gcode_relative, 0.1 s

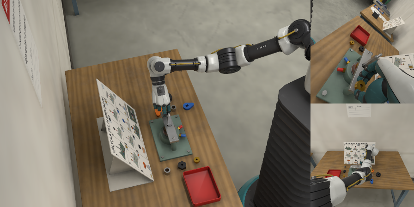R 493 -438 110, 1 0 -100, 30 95 0, 17, tips 17 30 124, 23 62 125, 6 63 125, -10 43 56, -22 42 51. Base. Camera 1062 681 1562, -28 -61 -74, -88 48 -5

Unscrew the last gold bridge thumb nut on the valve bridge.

G91 G1 X0.0 Y0.0 Z0.0 A0.0 B0.1 C-0.9 S2.8
M100 (thumb) 0.5 -9.4 4.5
M100 (index) 1.0 4.6 1.7
M100 (middle) -0.3 5.3 3.1
